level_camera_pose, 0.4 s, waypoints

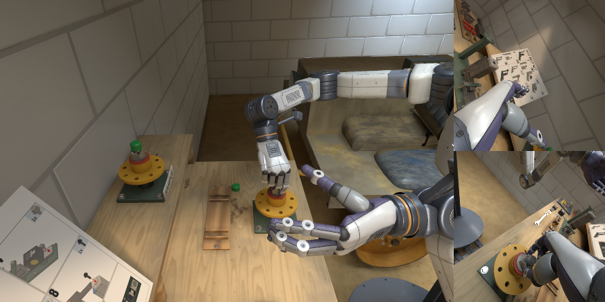R 124 532 600, 0 100 0, 26 0 -97, 12, tips 11 27 124, 16 66 125, 6 44 66, -10 40 58, -21 40 53. L 88 288 302, -84 -15 51, 53 -14 83, 96, tips 15 12 123, 21 -106 124, 4 -106 125, -13 -107 122, -28 -104 102. Base. Camera 658, -2 56 83, 100 4 0
R531633400500600500526500403012t500500500i500500500m500500500r500500500l500500500 L522572325416485551553486583096t500500500i500500500m500500500r500500500l500500500 B500500500

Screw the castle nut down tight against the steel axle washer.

R531633400500600499485499401000t512541480i506461479m500501497r500501499l500501499 L522572325416485551553485583096
